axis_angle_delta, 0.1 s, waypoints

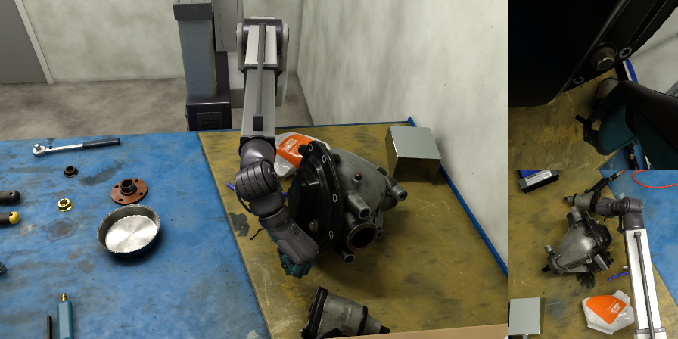R 33 -876 956, -13 -22 -97, 85 -52 1, 0, tips 15 37 121, 16 59 122, 7 33 70, -8 28 65, -17 31 57. Camera -97 -1334 1703, 6 73 -69, 100 -8 0

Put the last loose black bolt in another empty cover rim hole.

position: -1.3 0.7 2.7; rotation: -0.24 -0.34 -0.91 5.0; thumb: 0.3 1.3 -0.5; index: 0.2 -1.3 -0.4; middle: 0.0 0.0 0.0; ring: 0.0 0.0 -0.2; little: 0.1 0.0 0.1
